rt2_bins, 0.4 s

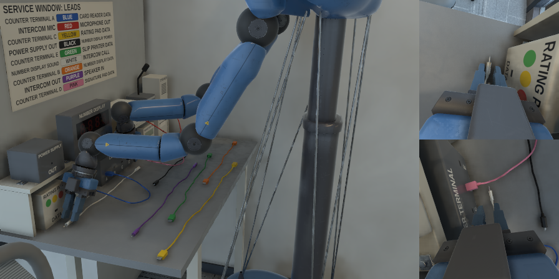R 566 -6 72, 6 -43 -90, -99 11 -12, 22. L 592 392 26, 16 41 -90, 99 -9 13, 22. Base. Camera -77 1392 655, 22 -92 -32, -97 -24 1

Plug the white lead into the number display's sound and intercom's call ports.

0 128 128 128 128 128 128 195 128 128 123 128 128 128 196 128 128 128
